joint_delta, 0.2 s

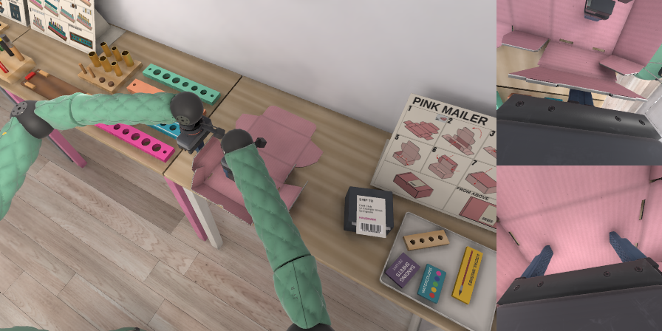R joints 96 28 -92 90 94 -90 55, 840 -42 15, 1 0 -100, 13 -99 0, 107. L joints 93 35 -82 95 93 -99 -23, 818 114 70, -1 0 -100, -99 -12 0, 0. Torso joints 445. Base. Camera 502 -427 959, 36 37 -86, 64 -76 -7

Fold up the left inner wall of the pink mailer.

R498496492501493498502501 L508475502487502496512500 T496 B500500500
